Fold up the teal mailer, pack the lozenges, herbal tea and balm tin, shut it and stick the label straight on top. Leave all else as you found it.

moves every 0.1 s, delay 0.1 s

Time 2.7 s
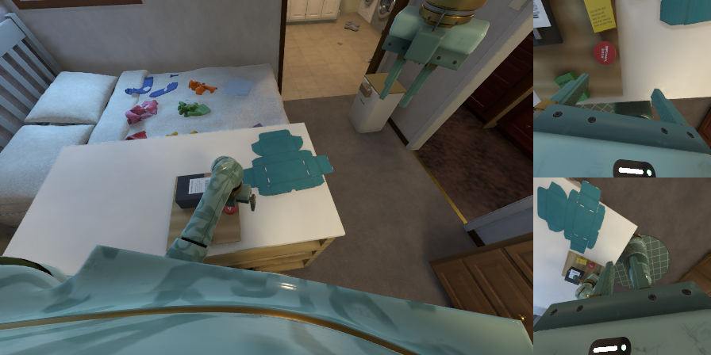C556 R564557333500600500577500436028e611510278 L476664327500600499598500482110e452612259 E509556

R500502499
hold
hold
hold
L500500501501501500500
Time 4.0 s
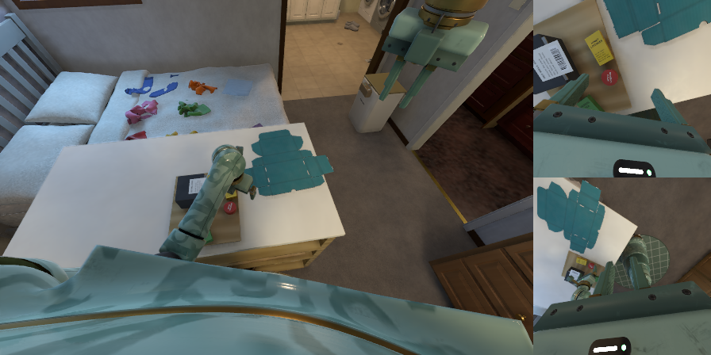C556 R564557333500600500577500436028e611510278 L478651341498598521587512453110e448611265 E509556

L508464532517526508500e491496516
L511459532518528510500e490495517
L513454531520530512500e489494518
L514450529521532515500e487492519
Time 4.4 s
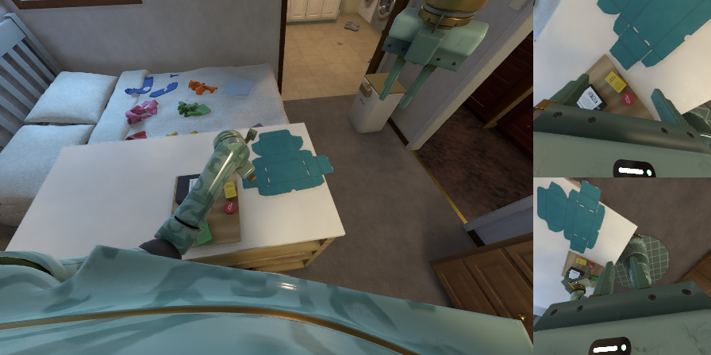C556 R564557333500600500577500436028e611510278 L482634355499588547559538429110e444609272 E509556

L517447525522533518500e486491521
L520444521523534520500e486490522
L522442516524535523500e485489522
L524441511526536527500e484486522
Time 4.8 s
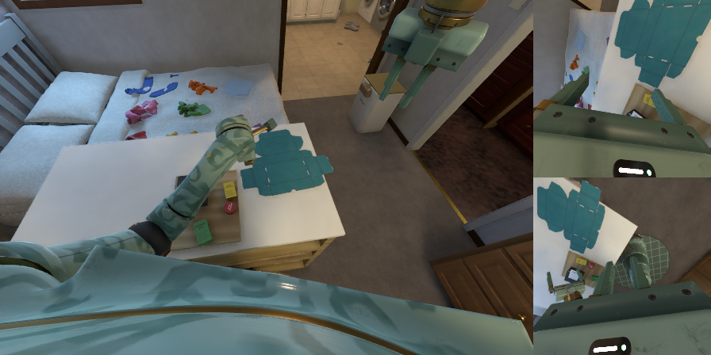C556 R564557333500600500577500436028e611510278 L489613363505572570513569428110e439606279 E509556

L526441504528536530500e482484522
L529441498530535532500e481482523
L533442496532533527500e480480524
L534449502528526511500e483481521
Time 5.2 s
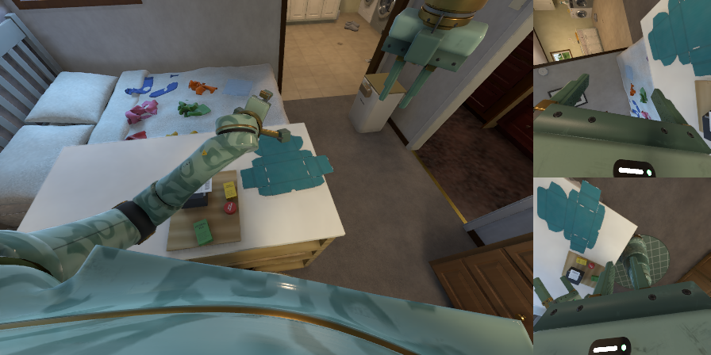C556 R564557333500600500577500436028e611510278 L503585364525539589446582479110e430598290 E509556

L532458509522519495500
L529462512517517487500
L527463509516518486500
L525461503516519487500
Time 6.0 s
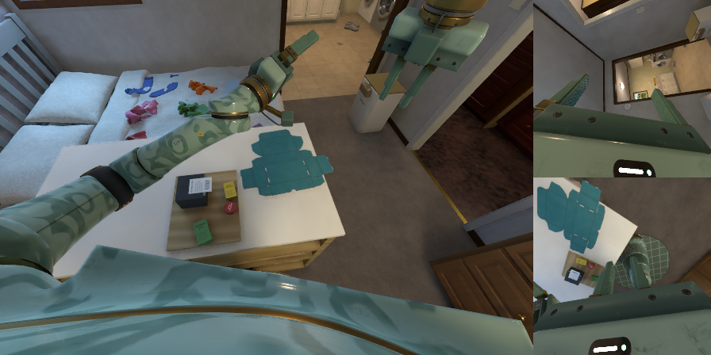C556 R564557333500600500577500436028e611510278 L524551366571483568475584548110e422586301 E509556

L515468477521524501500
L512477474520525505500
L509487473518525508500
L504496473516524511500e490472512
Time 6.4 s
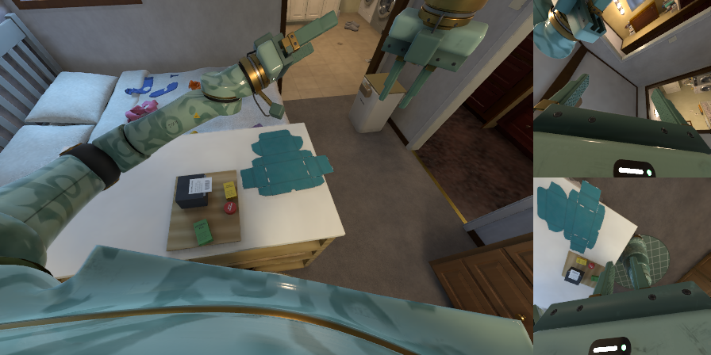C556 R564557333500600500577500436028e611510278 L531538354592470527497562579110e417573308 E509556

L500505474514523514500e491474510
L498513473516522519500e493472511
L499520469525521523500
L501529463539523527500
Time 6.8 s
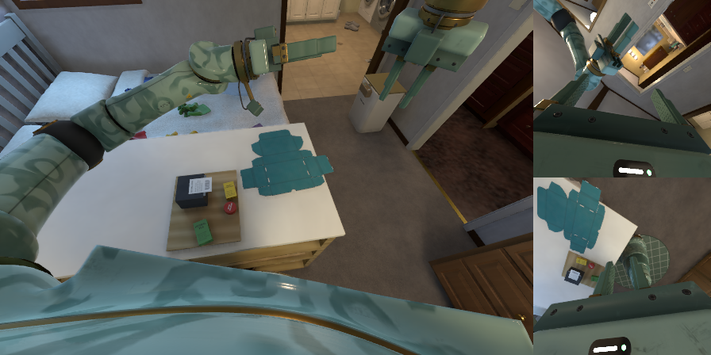C556 R564557333500600500577500436028e611510278 L531542342599493491511538592110e414562312 E509556

L496537465548525529500
L486541475549526529500
L474540488545525529500
L465536499540524529500
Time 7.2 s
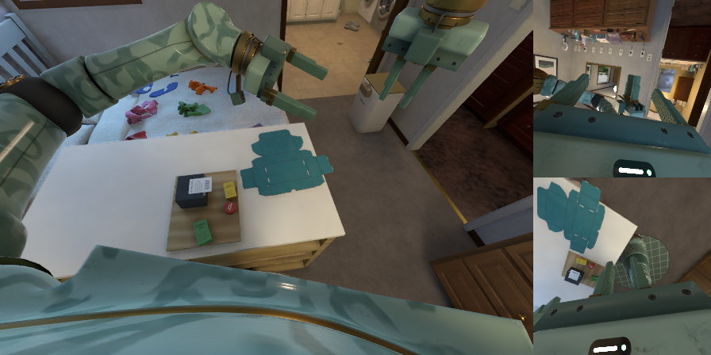C556 R564557333500600500577500436028e611510278 L527556331587539470537488592110e414550316 E509556

L459530507534523528500
L455523513529521527500
L453515516524518527500
L453508518520515525500e501466497
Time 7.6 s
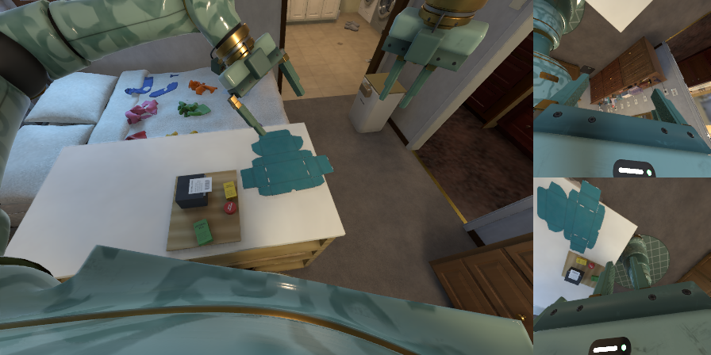C556 R564557333500600500577500436028e611510278 L507568336550584478575471559110e414529317 E509556

L455502518517512523500e501470496
L457498517514510521500e500472495
L461494514511508519500e501474495
L466492512508506517500e501478495
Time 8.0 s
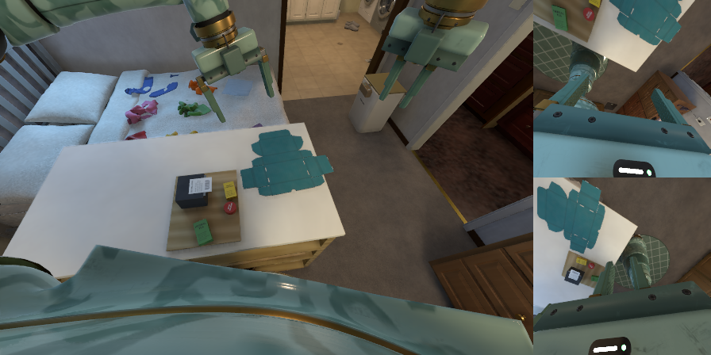C556 R564557333500600500577500436028e611510278 L489568343520598492590485541110e413519315 E509556

L472492510506505514500e502483496
L477493508505504511500
L482494506504502509500
L488496503503501506500
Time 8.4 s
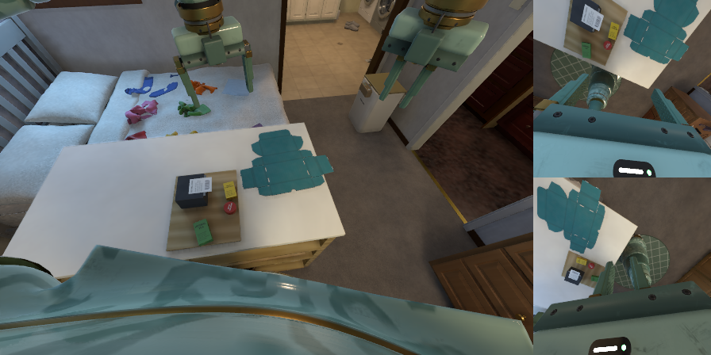C556 R564557333500600500577500436028e611510278 L478565347503600499594498535110e413513313 E509556

L494498501501501503500
hold
L500500500500500501500
hold
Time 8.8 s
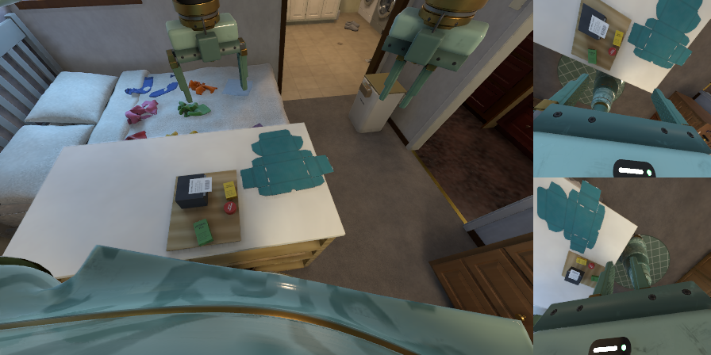C556 R564557333500600500577500436028e611510278 L477564347500600500594500534110e413512313 E509556

hold
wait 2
L500502499
hold
L500502499
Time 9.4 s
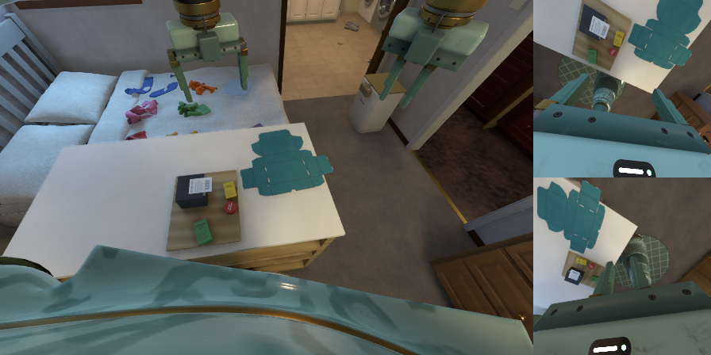C556 R564557333500600500577500436028e611510278 L477564347500600500594500534110e413512313 E509556

hold
hold
hold
B501497504
B503488513
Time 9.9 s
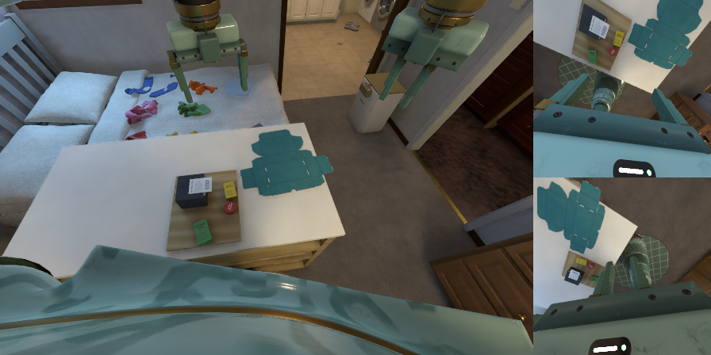C556 R564557333500600500577500436028e611510278 L477564347500600500594500534110e413512313 E509556

B507475525
B511463537
B514454546
B516447554
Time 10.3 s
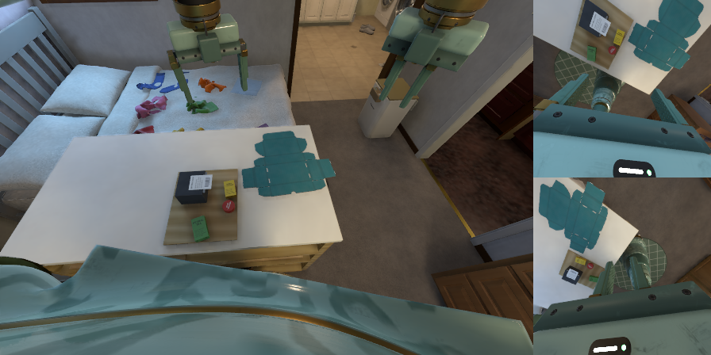C556 R564557333500600500577500436028e610510276 L477564347500600500594500534110e413512314 E509556

B518443559
B519442559
B518445557
B515451552
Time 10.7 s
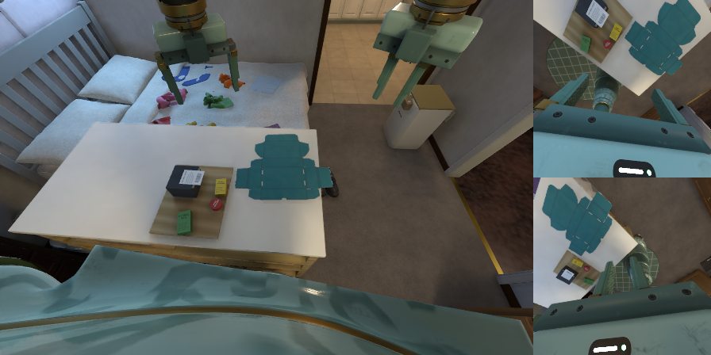C557 R557558330499600500577501436028e595508273 L470563345498600500594502534110e395511308 E509556

B512459544
B509468532
B506479520
B503490508
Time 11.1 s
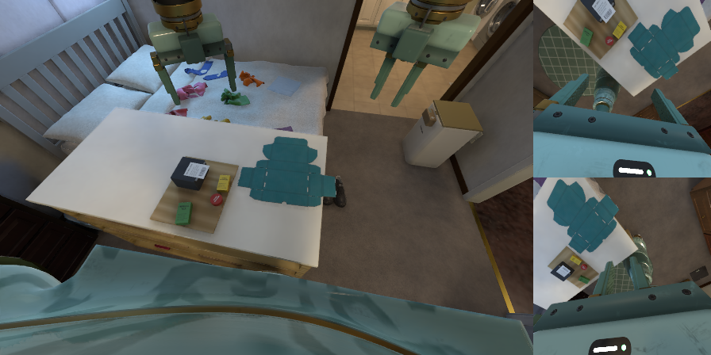C557 R557557330500600500577500436028e598507276 L469563345499600500594501534110e396511307 E509556

hold
hold
hold
hold
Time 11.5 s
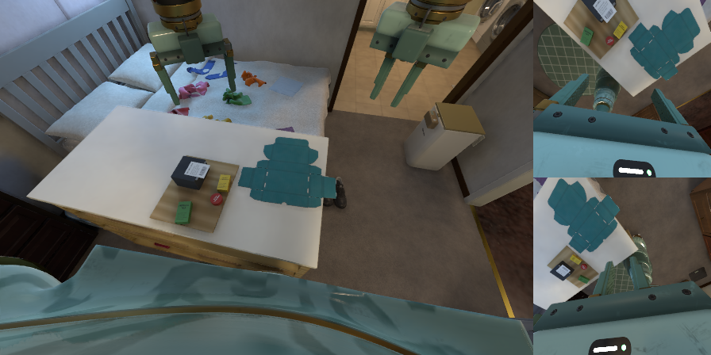C557 R557556330501600500577500436028e602507277 L470563345500600500594500534110e400511307 E509556

hold
hold
hold
hold
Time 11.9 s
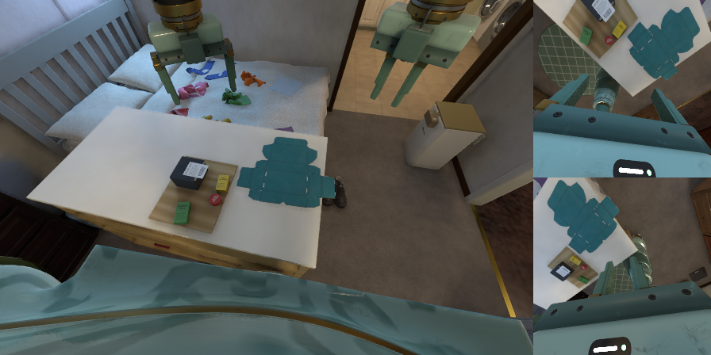C557 R557556330500600500577500436028e600507276 L470563345500600500594500534110e398511307 E509556

hold
R501501498 L500501498
R500502498 L499502497
R497504498e511508493 L497504498e527499512
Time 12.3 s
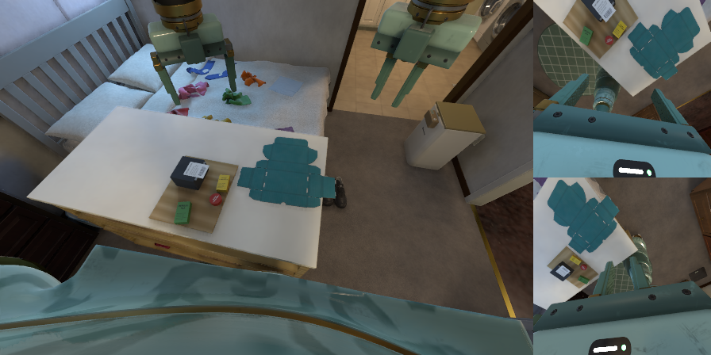C557 R558556330500600500577500436028e601507276 L470563344500600500594500534110e398511307 E509556

R496507498e510511494 L496508499e527502512
R496511499e510514494 L497512499e527505512
R498514500e510518494 L498515499e527508512
R498518500e510521495 L498518499e526512513
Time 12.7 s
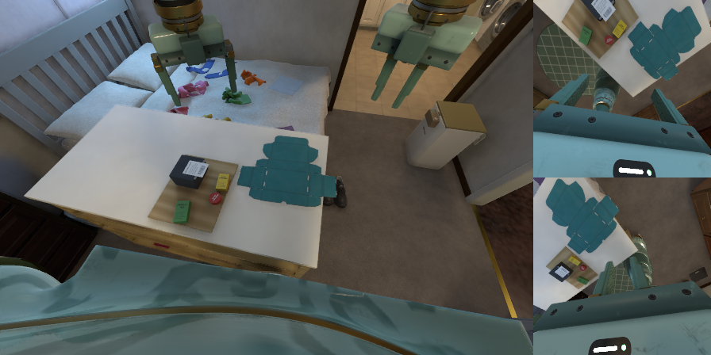C557 R558557329500600500577500436028e601506276 L470564344500600500594500534110e399510307 E509556

R498520499e511524495 L497520499e526515513
R497523499e511526495 L496523499e525517513
R497526499e511529496 L496527499e525520514
R497527500e512529496 L497528500e525520515
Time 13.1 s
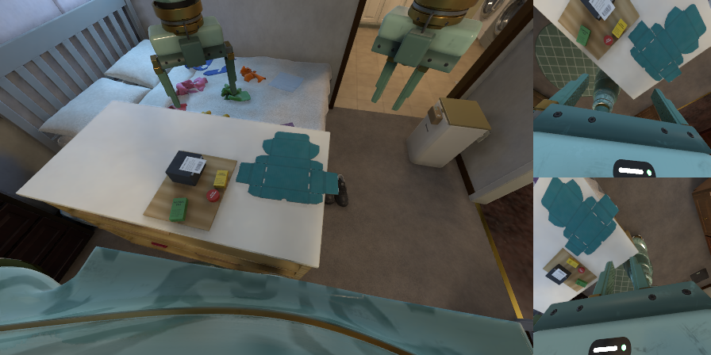C557 R558557328500600500577500436028e602507275 L470564343500600500594500534110e399511306 E509556

R497523499e511526496 L498524500e525517514
R497522499e511526496 L498522499e525516514
R497519499e511525495 L497520499e525515513
R498522499e511527496 L497522499e524517514
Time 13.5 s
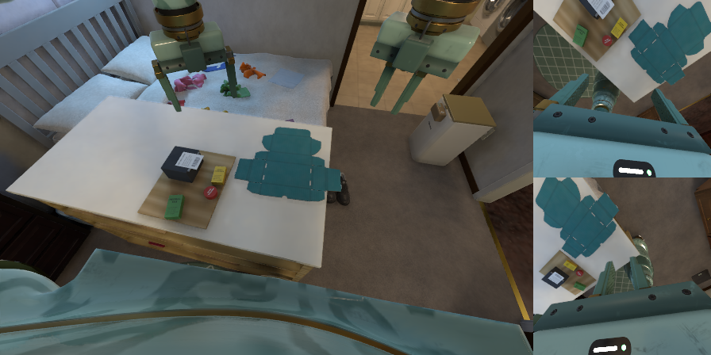C557 R557559327500600500577500436028e602506275 L470566342500600500594500534110e398511306 E509556

R498523499e512527496 L497523499e524518514
R498522500e511526496 L498522499e524517514
R497521499e511526496 L498522499e524517514
R497522499e512528497 L497523499e524519515
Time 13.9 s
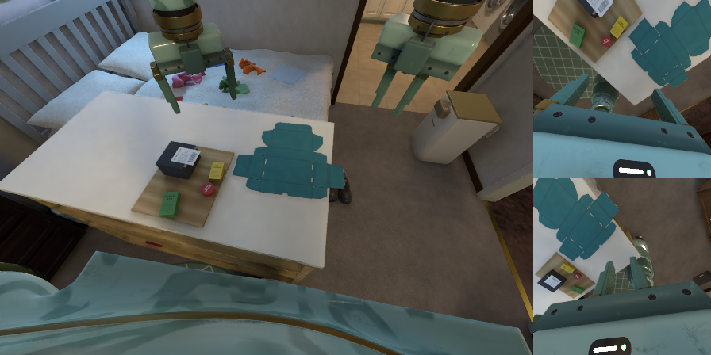C557 R557558325500600500577500436028e603507274 L470565340500600500594500534110e398511305 E509556

R497522499e512527497 L497522499e523517515
R498520499e512525496 L497520499e523514514
R498521499e512526496 L498521499e523516515
R498521499e512527497 L498522499e523517515
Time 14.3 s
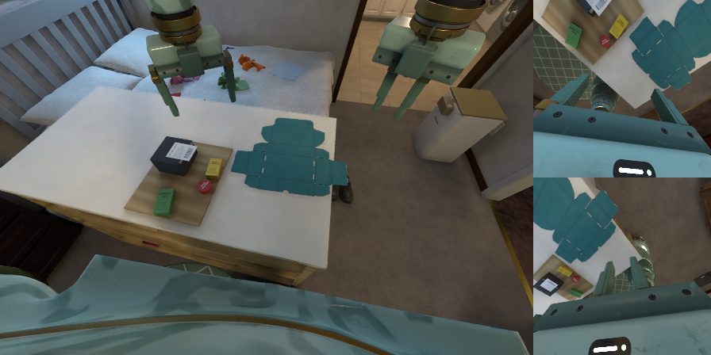C557 R557559323500600500577500436028e604507273 L469565338500600500594500534110e397512305 E509556

R497521500e512526497 L497522500e523517515
R497520500e512526497 L497522500e522517515
R497519499e512525497 L497520499e522516515
R498519499e512525497 L498519499e522515515
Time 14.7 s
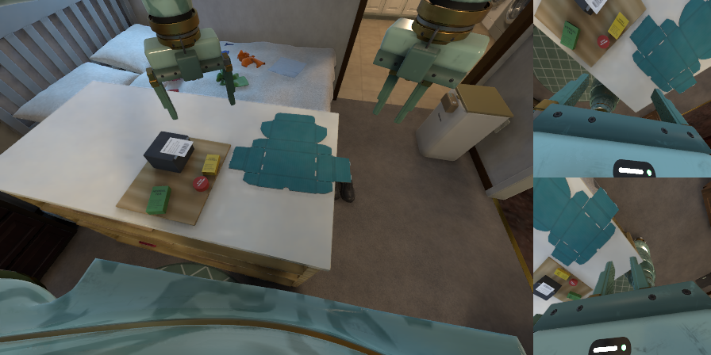C557 R557559321500600500577500436028e605507272 L469566336500600500594500534110e396512304 E509556

R498520499499500500500e512525497 L498520499499500500500e522515516
R498518499e512523496 L498518499e522513515
R498519500e512525496 L497520499e521515515
R498522499e513529497 L497523499e520519516
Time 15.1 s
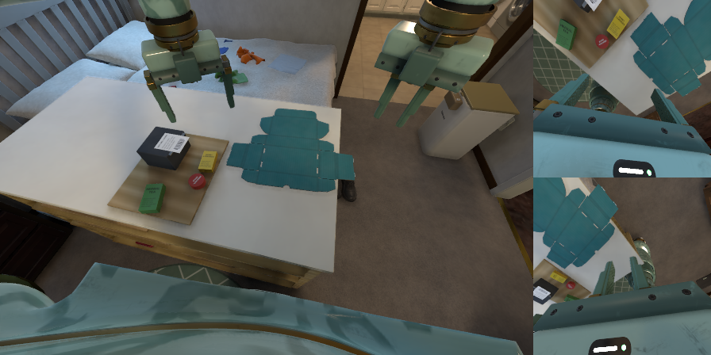C557 R557558318500600499577500436028e605507270 L469565333500600499594501534110e396512303 E509556

R497524499e514530498 L498525500e520520516
R497524499e514530498 L498524500e520520517
R498522500e513527497 L498522499e520518517
R498522499e513528497 L498522499e520518517
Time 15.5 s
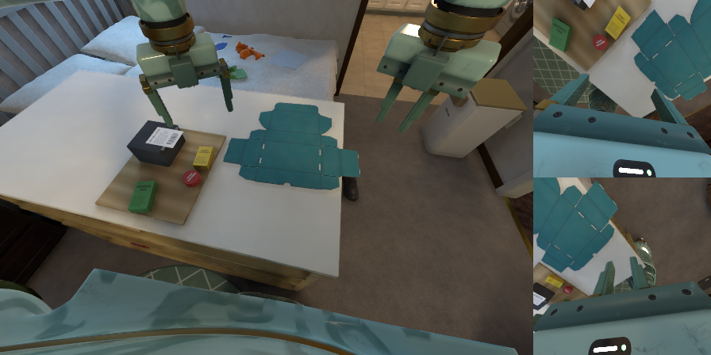C557 R556558315500600499577499436028e607507269 L468565329500600499594501534110e395512301 E509556

R498523499e514530498 L498524499e519519517
R498522499e514529498 L497523499e519519517
R497519499e513526497 L497519499e519516517
R497521499e513527498 L498521499e519517517
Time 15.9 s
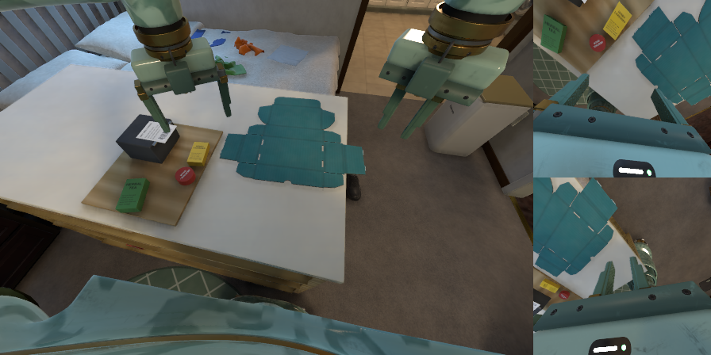C557 R556558311500600499577499436028e607507267 L468565326500600499594501534110e394512300 E509556

R498522499e514528498 L498523499e520518517
R498519500e514526497 L498520500e520516517
R498516500e513524496 L498517499e519513517
R498518499e513526497 L498519499e519515517
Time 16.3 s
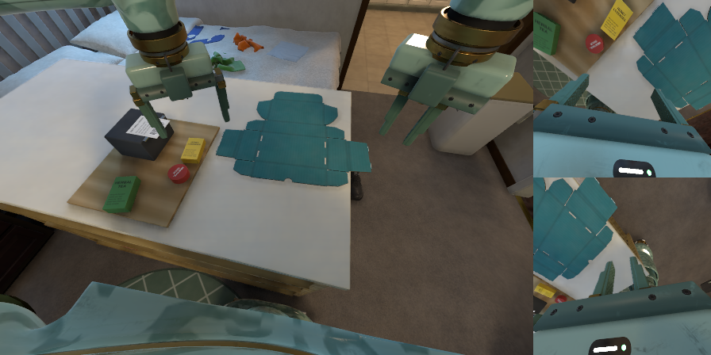C557 R555558307500600499577500436028e609508265 L467565322500600499594501534110e393513299 E509556

R498522499e514530498 L498523499e518520519
R498523499e515531498 L498523499e518520520
R497521499e514530498 L498521499e518519519
R497516499501500500500e514528498 L498517498e517516519
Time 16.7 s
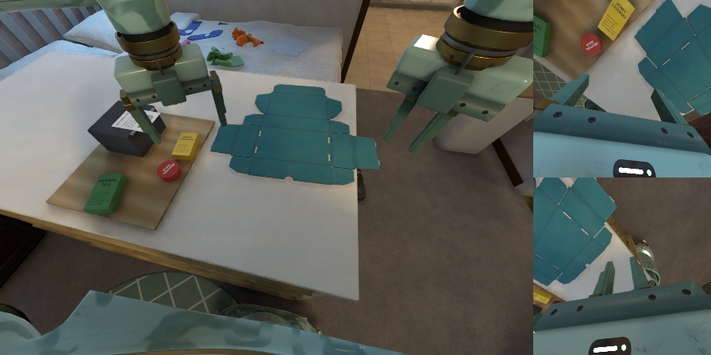C557 R554556302500600499577499436028e610507263 L467563316499600499594501534110e391513296 E509556

R497513499e513524496 L498514499e518513517
R498510498e513518494 L497510499501500500500e518508516
R498507498e512514493 L497508499
hold
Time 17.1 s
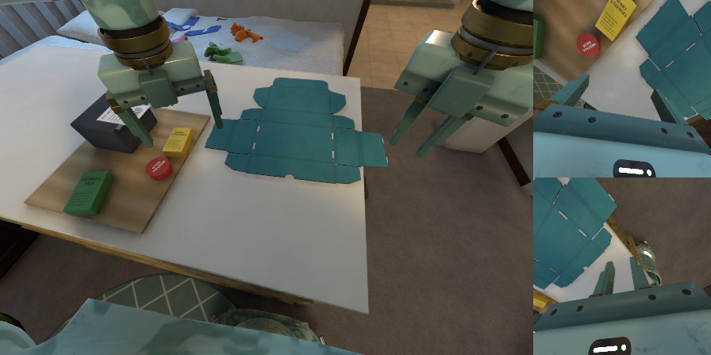C557 R554554298500600500577500436028e610506261 L466561313499600500594501534110e390512295 E509556

L498503498
hold
hold
hold
E501496
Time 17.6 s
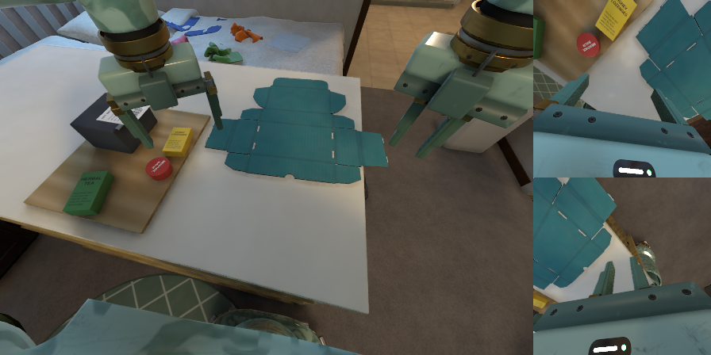C557 R554554298500600500577500436028e611507261 L466561313499600500594501534110e390513295 E509556

E507479
E516456
E521441
E519447
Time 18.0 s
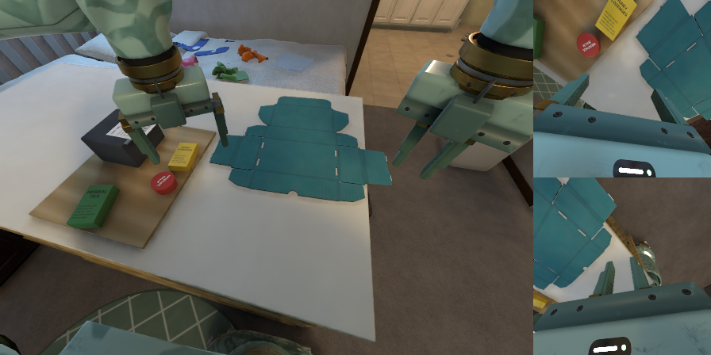C549 R557557294500600500574500433028e612510254 L470564312499600500595501530110e393515298 E512549

hold
hold
hold
hold
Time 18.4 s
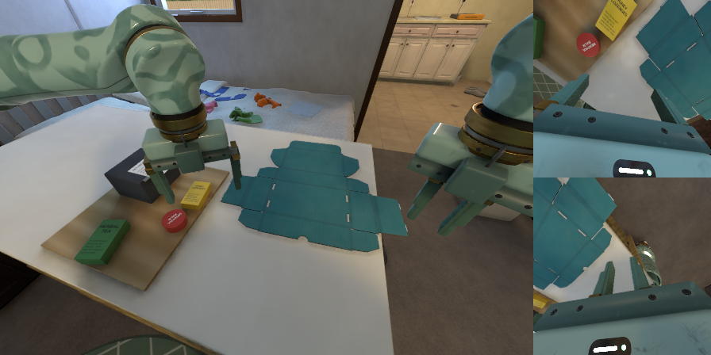C542 R559559290500600500571500430028e613512248 L473566312499600500597501526110e396518300 E514542

hold
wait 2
R504508514500495500500 L502506515500505499460
R510515531500490500500 L507511532500510499460
R515523545500487500500 L511516547500514500460
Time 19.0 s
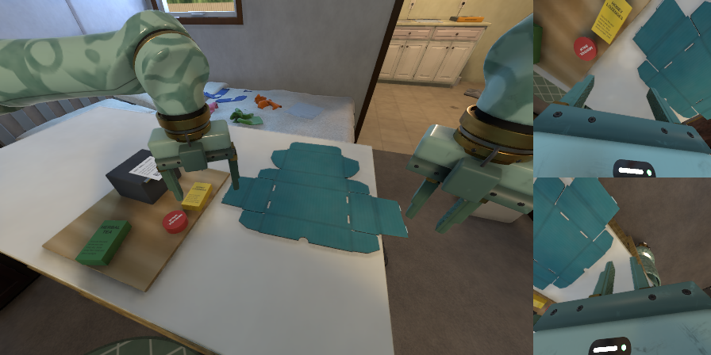C542 R561561294500600500575500433028e613513249 L474568316500600500598500522078e397518301 E514542

R518526552500485500500 L513518554500516500460
R520527554501483500500 L513518557501517500475
R520527555501482499500 L513518557501517500500
R520527555501483499500 L514519556501518500500
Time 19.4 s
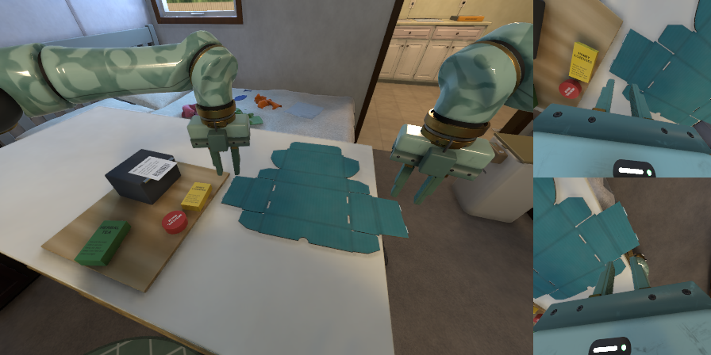C542 R570573318500600499589500454028e606518258 L481576341500600499600500496028e410520308 E514542

R519526552501484500500 L513519554501517499500
R514524537501488500500 L508518538501512499500
R507520521501493499500 L504517521501507500500
R502518512501495499500e494512507 L502516512502505500500
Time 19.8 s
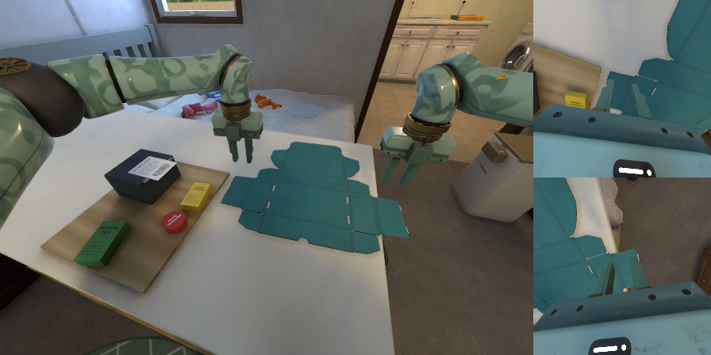C542 R576582334500600499595500470028e600522265 L485582357500600498598500479028e421523312 E514542

R500517509501496500500e488492506 L502517511501504500500
R501511506501498500500e487483504 L500514508
Re495492501 L499507503
L498501499501501499500
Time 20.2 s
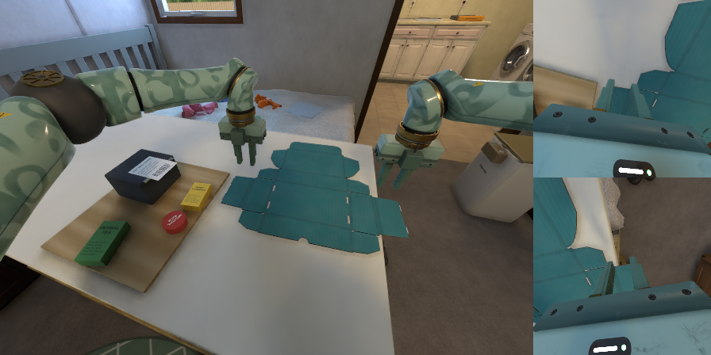C542 R578587338500600500596500474028e594518269 L487588362500600499597500474028e427527313 E514542

R498501498
hold
hold
hold
R497500498 L497501498
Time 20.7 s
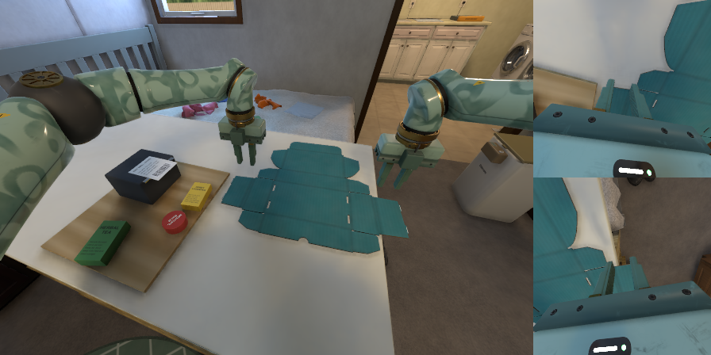C542 R578587338500600500596500474028e593517269 L487588362501600500596499474028e426527313 E514542

R496499498
L497501498
R498500498
hold
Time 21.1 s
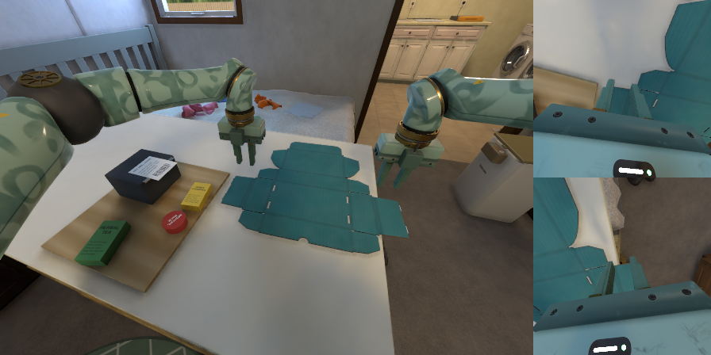C542 R577587338500600500596500474028e593517269 L486588362501600500596499474028e426527313 E514542

L498501498
R499506499504500499500 L498505498503500499500
R500513499508500498500 L498512499508499498500
R500517499509500498500 L498516499509500498500
R499517500507500499500 L499516498507500498500
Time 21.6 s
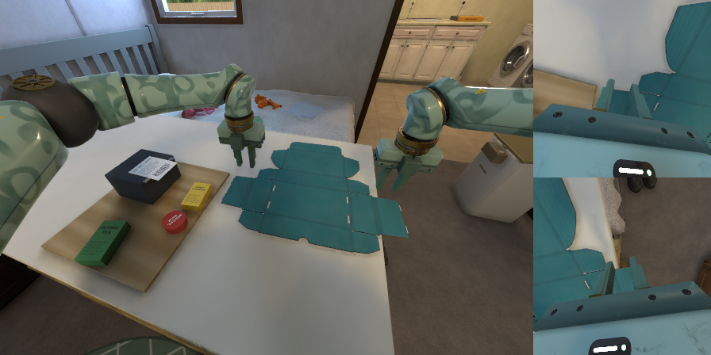C542 R578590338502600507596500474028e596517267 L486591362502600507597500474028e423528313 E514542

R498514500 L499513499504500499500
R498510499 L499510499
R498505499 L498507498
R498504499500500499500
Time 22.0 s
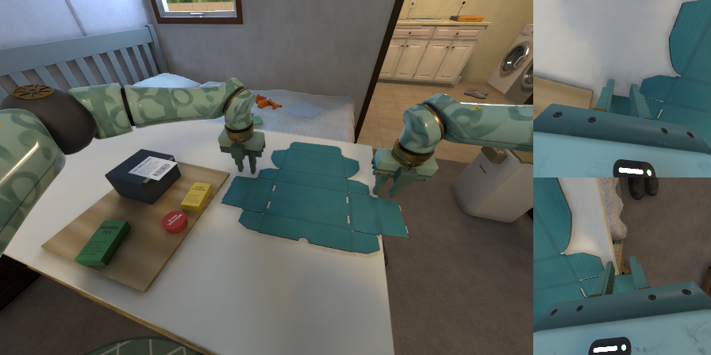C542 R578595339503599512596501474028e598520266 L487595362503599511597500474028e421531313 E514542

hold
L499501500
hold
hold
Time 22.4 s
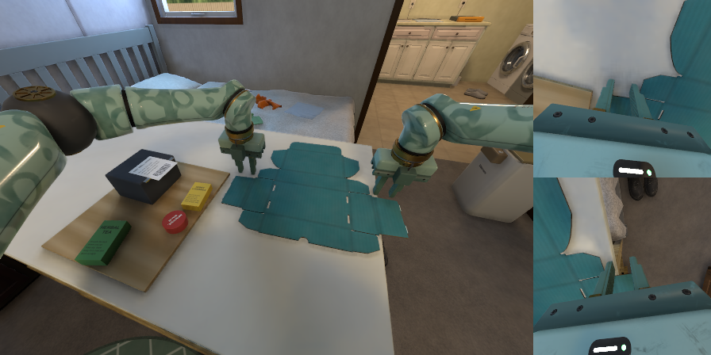C542 R578595339503599512596500474028e598520266 L487596362503599511597500474028e421531313 E514542

L498502499
L498504499
hold
hold
hold
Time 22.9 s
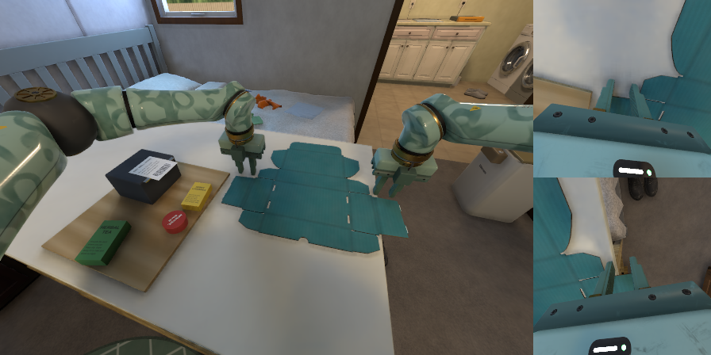C542 R578595339503599512596500474028e598520266 L487596362503599511597500474028e421532313 E514542

hold
hold
L498502500
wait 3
L499503499
L499504500
hold
L498504500
hold
hold
R496503502 L503504500
R494502505 L507503500
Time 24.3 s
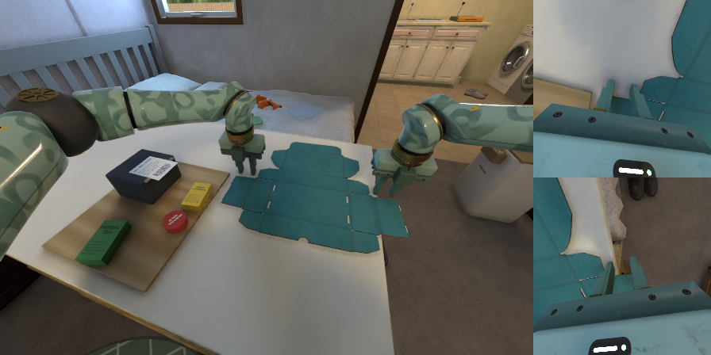C542 R578595339503599512596500473028e598520267 L487597362503599511597500474028e421532314 E514542

R491502507 L510503499
R490503506 L508504499
R492502503 L504503498
R494502500 L500503497
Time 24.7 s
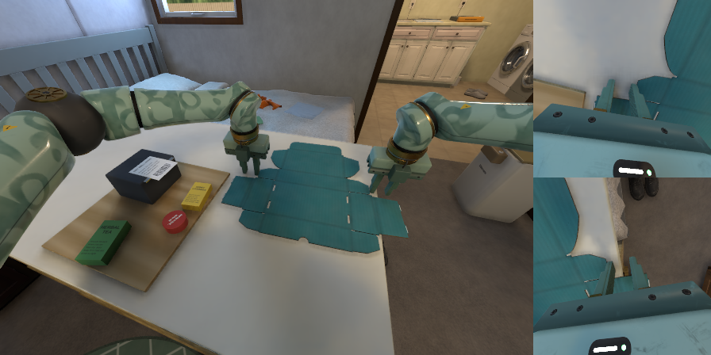C542 R576595341504599512596499474026e596520269 L490597362503599511597500474026e424532314 E514542

R492502496499499501500 L497503494498500500500
R489502492497499502500 L494503490497500500500
R486502489496500502500 L491503487496500500500
R485501488497500501500 L491502487496500500500
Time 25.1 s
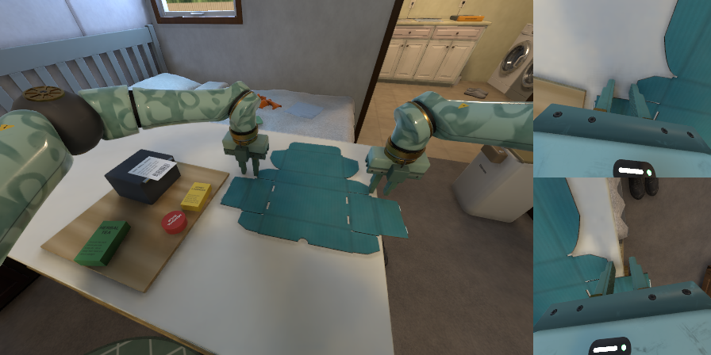C542 R574595339503600509596500474026e595520268 L488597360502600509597500474027e421531313 E514542

R485500489497499501500 L492500490496501500500
R487497492497499502500 L495497492497501500500
R489491496 L500490494
R491485498 L503485495
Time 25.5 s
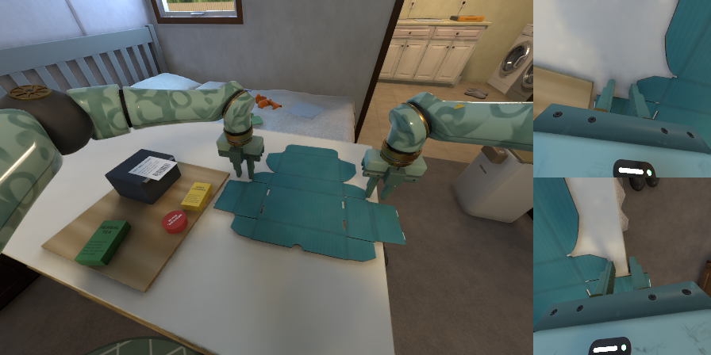C542 R571594336503600506597499474026e595519268 L485596357501600506597500474026e420531313 E514542

R490482499500500502500 L505483495499500498500
R489483500500500503500 L504485496498500495500
R494489500501500506500 L500491498498500488500
R498497499501500508500 L496497500499500480500
